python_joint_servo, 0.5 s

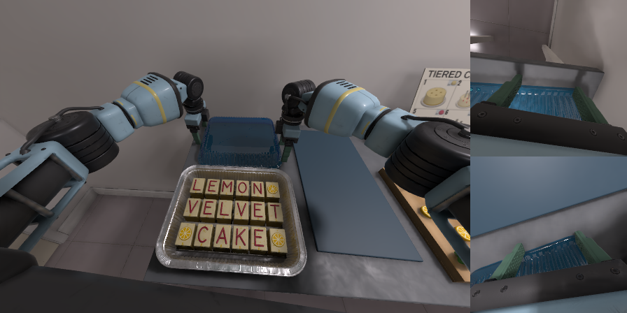R joints 119 11 -95 48 -84 90 -51, 644 -123 19, -11 -1 -99, -99 3 11, 89. L joints 114 19 -82 48 78 -83 -62, 707 209 19, 12 0 -99, 99 -1 12, 90. Torso joints 342. Base. Head 7 48. Camera 214 9 440, 66 8 -74, 12 -99 0
right.servo_j([2.077, 0.187, -1.660, 0.843, -1.474, 1.564, -0.891])
right.gripper.move(0.089)
left.servo_j([1.989, 0.324, -1.429, 0.830, 1.355, -1.449, -1.084])
left.gripper.move(0.090)
torso.move(0.342)
base.move(0.000, 0.000, 0.000)
head.move(0.116, 0.838)

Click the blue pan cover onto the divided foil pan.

right.servo_j([2.108, 0.199, -1.648, 0.866, -1.460, 1.592, -0.887])
left.servo_j([2.033, 0.341, -1.459, 0.856, 1.400, -1.465, -1.068])
torso.move(0.341)
head.move(0.113, 0.837)
